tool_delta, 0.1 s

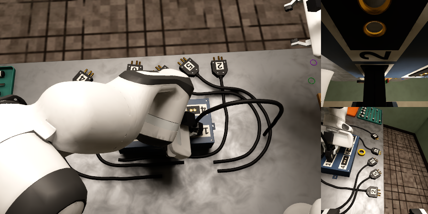R 342 659 499, -81 58 5, -12 -26 96, 80. L 100 890 301, 73 68 5, -6 0 100, 20. Camera 1827, 1 92 38, 100 -1 0

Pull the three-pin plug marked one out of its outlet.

R500500500 L491501490500500500480
